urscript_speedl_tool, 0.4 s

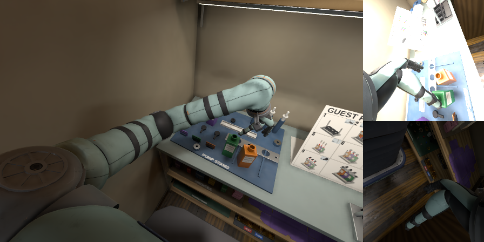R 296 870 -214, -2 85 -53, 35 50 79, 81, tips 13 -10 103, 18 89 104, 3 90 105. L 255 425 322, -19 98 6, -98 -18 -12, 81, tips 13 10 103, 18 -89 104, 3 -90 105. Base. Head 27 46. Camera 1483, -1 74 67, 100 2 0

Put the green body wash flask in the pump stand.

speedl(in_tool([0.001, -0.001, 0.000, 0.00, 0.00, 0.00]), a=5) # right
rq_move(0) # right
set_thumb([0.000, 0.000, 0.000]) # right
set_index([0.000, 0.000, 0.000]) # right
set_middle([0.000, 0.000, 0.000]) # right
speedl(in_tool([-0.115, 0.043, 0.108, 0.38, 0.23, -0.36]), a=5) # left
rq_move(0) # left
set_thumb([0.000, 0.000, 0.000]) # left
set_index([0.000, 0.000, 0.000]) # left
set_middle([0.000, 0.000, 0.000]) # left
set_base([0.000, 0.000, 0.000])
set_head([0.00, 0.00])
